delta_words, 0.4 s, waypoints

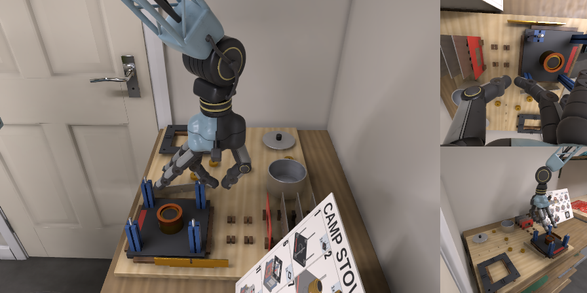R -13 482 548, 1 100 0, -100 1 5, 4, tips 0 -17 175, 30 124 157, 0 11 176, -30 118 162. Base. Camera 634, -1 58 81, 100 2 0

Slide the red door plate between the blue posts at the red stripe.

R right 105 down 20 near 29 tipnear 1 tipright 2 open 6t500499501i500501499m500505502r500506494 B500500500
